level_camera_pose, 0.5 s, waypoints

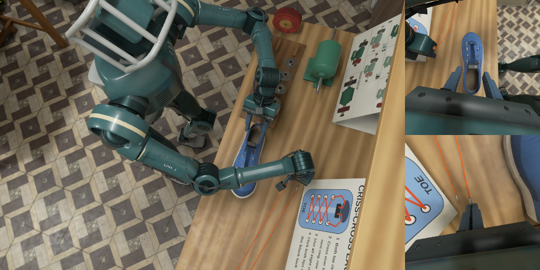R 215 1193 237, 1 100 0, -84 0 55, 3. L 82 1066 376, -18 83 -53, -87 12 48, 48. Base. Camera 1252, -9 94 32, 100 10 0
R554798309501600500416500555003 L521766344482583447413512548048 B500500500

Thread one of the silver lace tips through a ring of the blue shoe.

R550778308507600506407505537000 L525756341484582445442537573037
